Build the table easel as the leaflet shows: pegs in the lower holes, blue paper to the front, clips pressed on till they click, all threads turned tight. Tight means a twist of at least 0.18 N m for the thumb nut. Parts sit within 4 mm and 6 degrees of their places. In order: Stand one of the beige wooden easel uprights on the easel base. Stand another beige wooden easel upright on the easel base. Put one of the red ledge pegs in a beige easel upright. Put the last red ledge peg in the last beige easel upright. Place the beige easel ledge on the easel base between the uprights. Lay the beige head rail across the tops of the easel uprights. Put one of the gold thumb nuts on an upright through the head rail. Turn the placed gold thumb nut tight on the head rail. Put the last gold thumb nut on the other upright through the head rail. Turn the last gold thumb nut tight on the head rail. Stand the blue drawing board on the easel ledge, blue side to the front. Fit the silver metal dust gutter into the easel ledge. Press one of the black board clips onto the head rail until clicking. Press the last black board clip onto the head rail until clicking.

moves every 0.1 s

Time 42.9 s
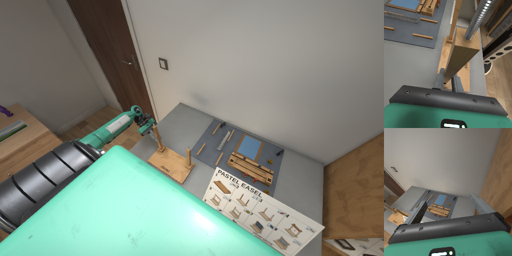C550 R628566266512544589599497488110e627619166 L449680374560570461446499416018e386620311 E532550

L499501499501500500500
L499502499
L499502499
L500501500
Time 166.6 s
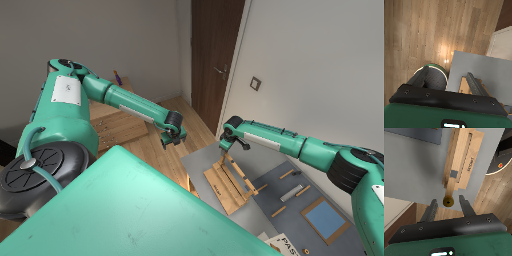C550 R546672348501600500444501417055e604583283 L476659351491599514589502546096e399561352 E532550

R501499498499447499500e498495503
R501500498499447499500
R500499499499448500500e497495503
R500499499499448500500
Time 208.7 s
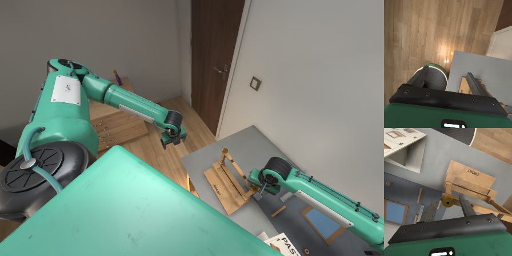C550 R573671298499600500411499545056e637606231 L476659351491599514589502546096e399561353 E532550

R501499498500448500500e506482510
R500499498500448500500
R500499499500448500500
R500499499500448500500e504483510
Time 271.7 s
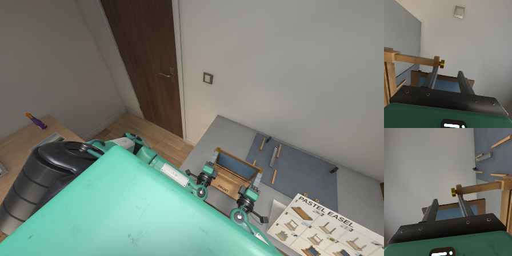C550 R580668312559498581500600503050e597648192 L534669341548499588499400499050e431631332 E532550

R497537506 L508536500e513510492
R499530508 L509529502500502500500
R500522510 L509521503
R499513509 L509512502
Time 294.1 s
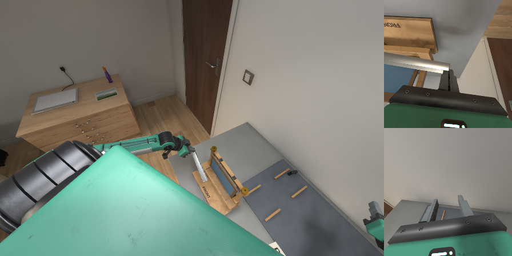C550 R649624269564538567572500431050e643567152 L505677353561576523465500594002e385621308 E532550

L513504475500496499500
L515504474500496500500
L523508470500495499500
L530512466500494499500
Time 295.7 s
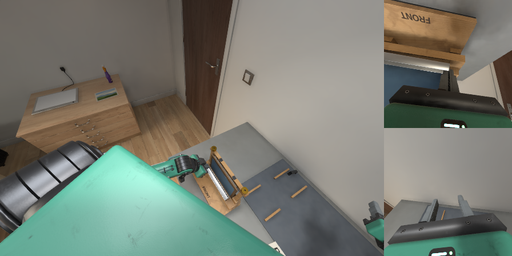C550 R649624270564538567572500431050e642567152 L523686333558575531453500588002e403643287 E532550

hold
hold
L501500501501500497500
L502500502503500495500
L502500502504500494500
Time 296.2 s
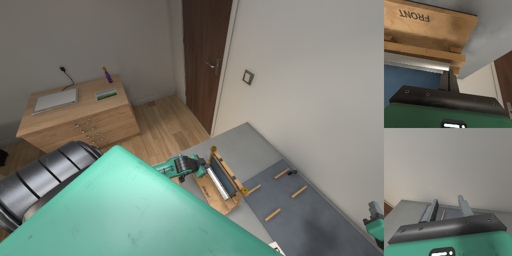C550 R649624270564538567572500431050e642567152 L524686334561572532453500588002e402643286 E532550

L502500501503500494500
L501502501502500496500
L500504500
L500503499
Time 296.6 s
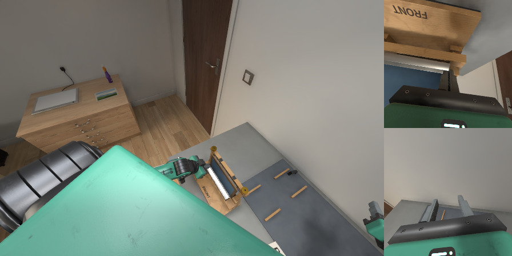C550 R649624270564538567572500431050e642567152 L525687334565568535453499588002e402643284 E532550

L500502498
L500502498499500499500
L499503499498500499500
L498502499498500499500
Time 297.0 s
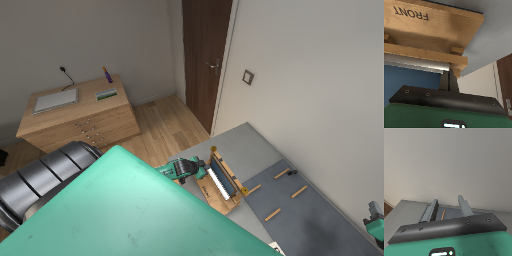C550 R649624270564538567572500431050e642567152 L525689334565568534453501588002e402643284 E532550

L497500499499500500500
L498501499498500503500
L499503500497500505500
L500504500497500506500
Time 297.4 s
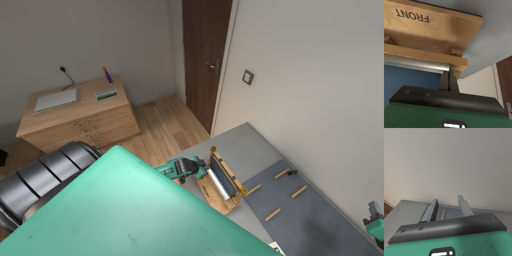C550 R649624270564538567572500431050e642567152 L525690334563571532453502588002e403644285 E532550

L500503500497500505500
L499501500498500503500
hold
hold
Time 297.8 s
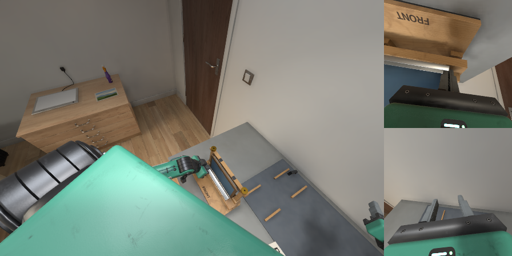C550 R649624270564538567572500431050e642567152 L525691334559575530453502588002e405644287 E532550

hold
R498499500500500500514 L499499500500500500516
hold
hold
hold
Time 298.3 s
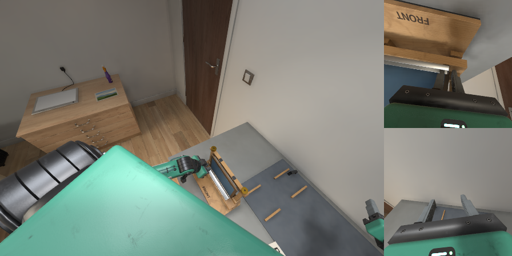C550 R649624270564538567572500431064e642567152 L525691334559575530453502588018e405644287 E532550

R500498499
R503497501499499500500 L498497499
R508495503498497500500 L497495499
R518493503496495501500 L495491498
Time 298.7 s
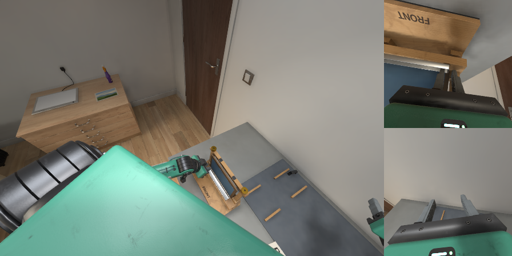C550 R652623271562540568574499433064e642565152 L524689334559575530453502588018e404644287 E532550

R528491501495493502500 L494487497
R536493495494490503500 L494484497
R541497487493488503500 L494485497
R542502479492488503500 L495489497
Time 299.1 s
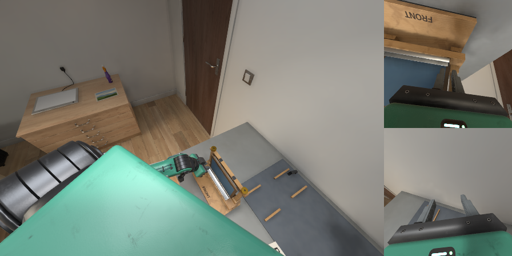C550 R669622268549549572584496446064e641547150 L522683333559575530453502588018e402642288 E532550

R540509474492488503500 L496493498
R537515472493487503500
R535520470493487503500
R531525469493487503500
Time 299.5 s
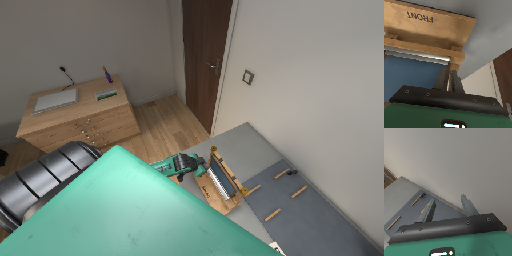C550 R686630255533559574593495463064e638539147 L522682332559575530453502588018e401642288 E532550

R528530469494487503500e498527490 L499499500
R524534471495487503500e502528497
R520536473495487503500
R516540474494487503500
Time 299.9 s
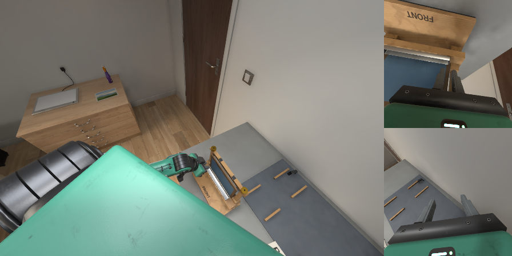C550 R696645243515566574598498482064e639551146 L522682333559575530453502588018e401642288 E532550

R514544476495487502500
R511546478496489502500
R509547480497492502500
R506548483498495501500
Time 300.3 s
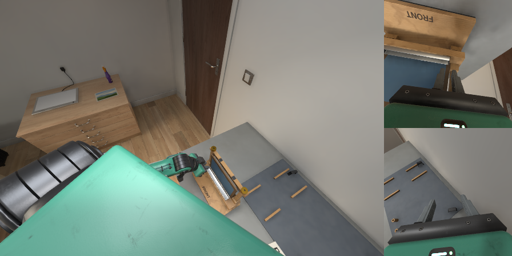C550 R701666234501570572600501497064e643564153 L522682333559575530453502588018e401642288 E532550

R504549486498497500500
R501550488
R499549490
R497545492
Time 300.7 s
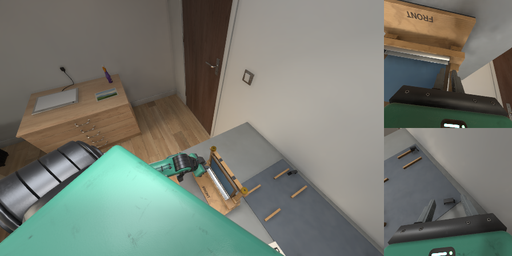C550 R702688229500571571600501499064e644580160 L521682333559575530453502588018e400642288 E532550

R496537493
R496526495
R497515497
R498505499
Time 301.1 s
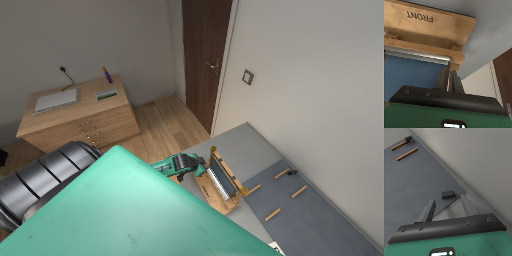C550 R701698227500571571600501499064e642590165 L521682333559575530453502588018e400642288 E532550

R499500500
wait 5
R499498500
hold
hold
R498501502
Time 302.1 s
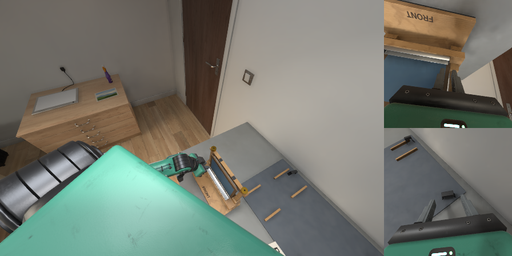C550 R701698227500571571600500499064e642591165 L522682333559575530453502588018e401642288 E532550

R498504504
R498509508
R499513510500499500500
R499515512
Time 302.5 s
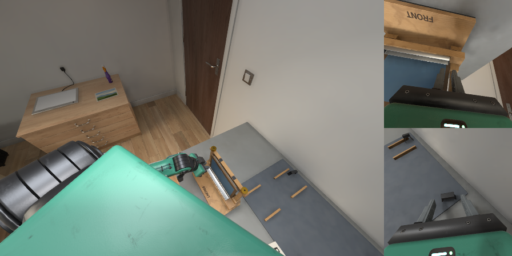C550 R701702230500571571600501500064e642595168 L522682333559575530453502588018e401642288 E532550

R498515512
R498512511500500499500
R499509510
R500505507
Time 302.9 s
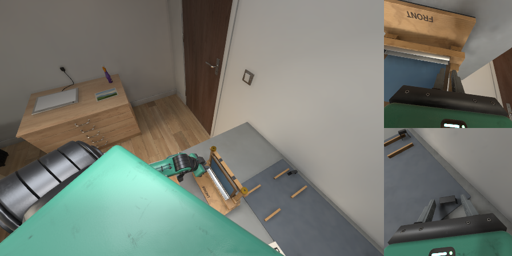C550 R701709236500571571600500500064e641602174 L522682332559575530453502588018e401642288 E532550

R499503505
hold
hold
hold
R498499499500500500460
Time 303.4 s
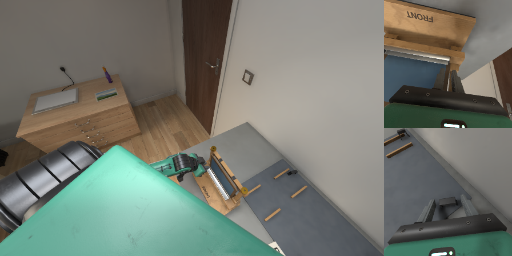C550 R701709236500571571600500500064e640603176 L522682332559575530453502588018e401642288 E532550

R498499500500500500460
R499499500500500500460
R499498500500500500461
hold
hold
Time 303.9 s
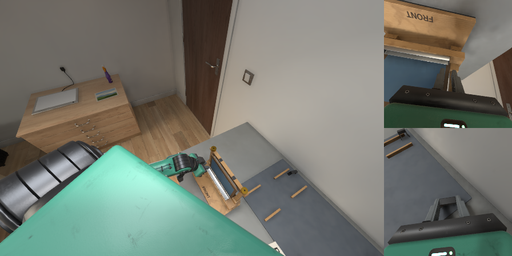C550 R701710236500571571600500500039e640603176 L522682332559575530453502588018e401642288 E532550

R499497500 L498499498
R499494500 L495499494
R496489501 L490500487
R493484503501500499500 L485499479
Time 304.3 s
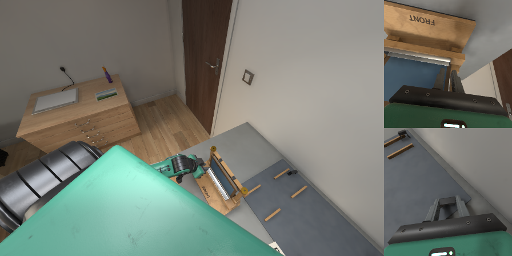C550 R701708237500571570600500500038e641601174 L520682330559575530453502588018e398641286 E532550

R486479509502500499500e506479485 L480499470
R478477517503500499500e505476484 L475500463
R470478525504500499500 L473500460
R464480531505499499500 L472500459
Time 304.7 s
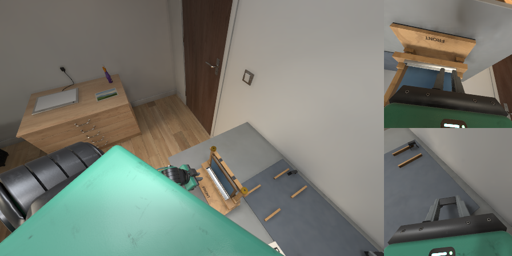C550 R692699244501568573600499499038e643592167 L510682315559575530453502588018e388636274 E532550

R461482535505500499500 L474500462
R460485536504500499500 L478500468
R459487535504500499500 L484499476
R459488535504500500500 L489500484
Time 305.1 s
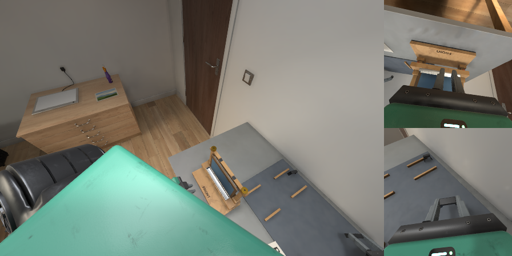C550 R676693260503563577600497499038e642589163 L501682302559575530453502588018e380628262 E532550

R458488535504500500500 L493500492
R457488535503500500500
R456488533503500500500
R456488532 L499499499
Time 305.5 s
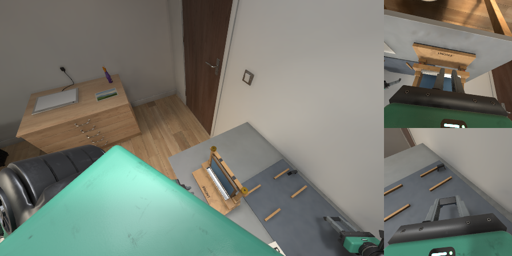C550 R658688274503559580600497499038e640594162 L500682299559575530453502588018e379627260 E532550

R456488532502500501500
R456487531502499501500
R455486530502499501500e496516508 L499500500
R455485529e495518510
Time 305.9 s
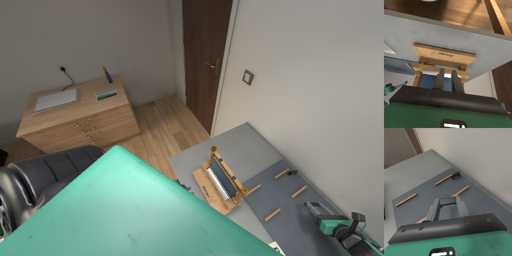C550 R639682288502557582600498499038e639600166 L500682299559575530453502588018e379627260 E532550

R454485528501499501500e496517513
R454484528501498501500e497516516
R454484527500498501500e497516518
R453483525499498501500
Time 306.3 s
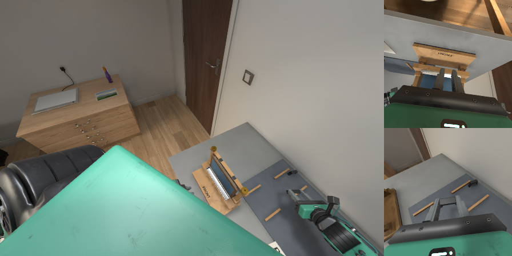C550 R620676300499557582600499501038e637607172 L500682299559575530453502588018e379627260 E532550

R453482525499497501500
R453481524499497501500
R452480522499497501500
R451480520499496501500e494518527
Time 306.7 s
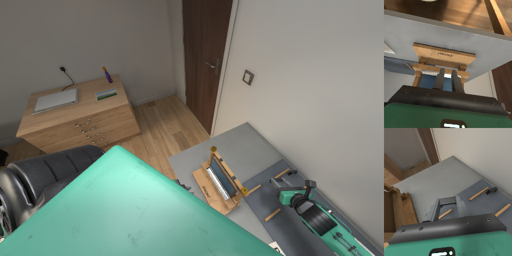C550 R600668310495558581600501505038e636613183 L500682299559575530453502588018e379627260 E532550

R451479519499495501500
R452478519498495500500
R451477518498495500500
R451477516498494500500
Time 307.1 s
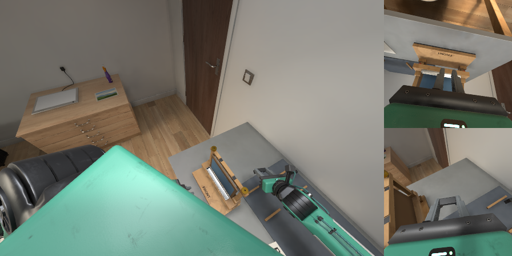C550 R579659319490560579599502512038e634620197 L500681299559575530453502588018e379627260 E532550

R450477513497493500500e490510538
R450476512497492500500e489509541
R449477511497491499500e489506544
R450479509496489498500e488503546
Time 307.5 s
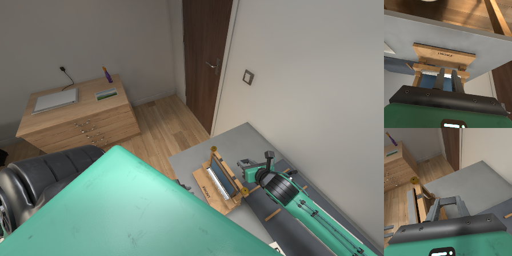C550 R558649325481563575597502523038e629624215 L500682299559575530453502588018e379627259 E532550

R451482508496488497500e488499546
R453488506496487497500e488497543
R461496504496487497500e490496535
R472504503497489497500
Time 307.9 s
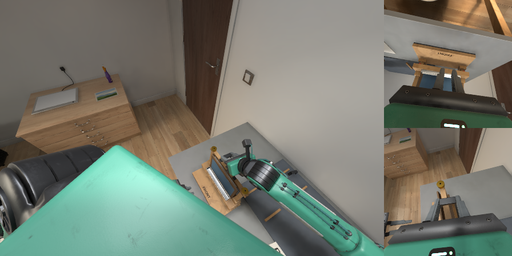C550 R538644327471569566591499541038e624623232 L500682299559575530453502588018e379627259 E532550

R484507501499492498500
R493507500499496499500
R499504499
R500501499
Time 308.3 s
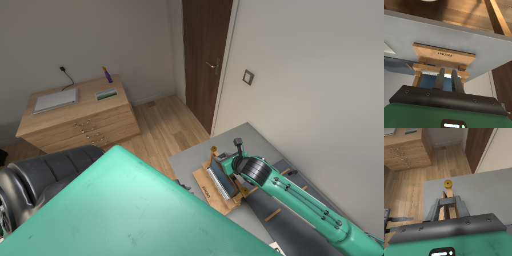C550 R534647328468571563588498548038e622623236 L500682299559575530453502588018e379627259 E532550

hold
hold
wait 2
R501500497 L501500498
hold
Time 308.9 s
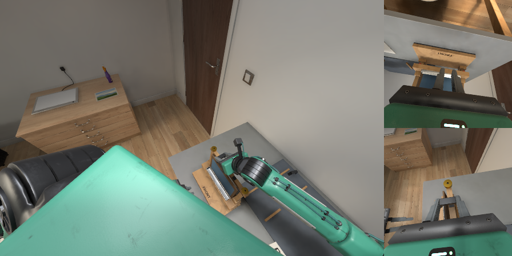C550 R534648328468571563588498547038e623623236 L500682299559575530453502588018e379627259 E532550

R500499498
hold
hold
R499501499502500501500
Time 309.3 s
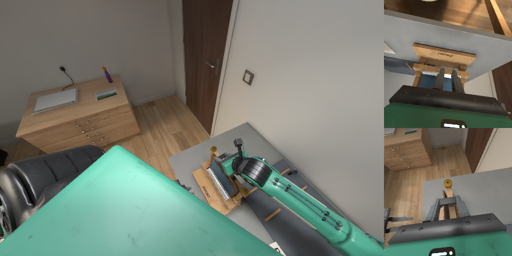C550 R534648328468570563588498547038e623623236 L500682299559575530453502588018e379627259 E532550

R499502498503500502500
R499503498503500502500
R499503498503500502500
R499505499
